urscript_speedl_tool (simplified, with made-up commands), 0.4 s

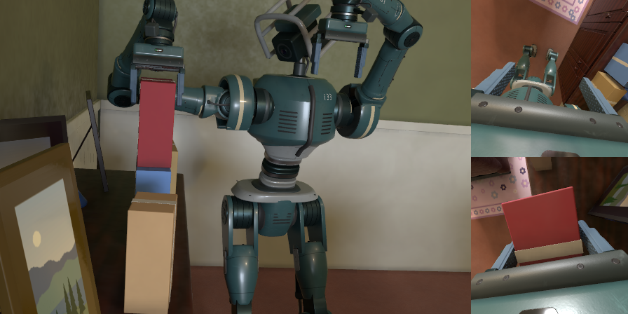R -167 125 1048, 6 95 -31, -98 0 -21, 90. L 254 29 1164, 0 100 0, -96 0 -29, 110. Camera 457, 2 22 97, 100 -9 0

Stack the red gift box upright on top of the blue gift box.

right: speedl(in_tool([0.000, 0.001, -0.043, 0.00, 0.00, 0.00]), a=5)
right: rq_move(0)
left: speedl(in_tool([0.000, 0.000, 0.000, 0.00, 0.00, 0.00]), a=5)
left: rq_move(0)
